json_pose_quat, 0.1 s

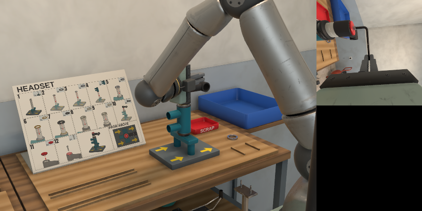R 501 -27 310, 25 -97 0, 0 0 100, 4. Camera -395 664 581, 82 -49 -30, -52 -85 -3
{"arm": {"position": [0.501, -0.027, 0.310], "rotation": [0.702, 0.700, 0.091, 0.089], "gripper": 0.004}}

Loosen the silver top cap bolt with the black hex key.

{"arm": {"position": [0.501, -0.037, 0.309], "rotation": [0.694, 0.697, 0.129, 0.124], "gripper": 0.000}}
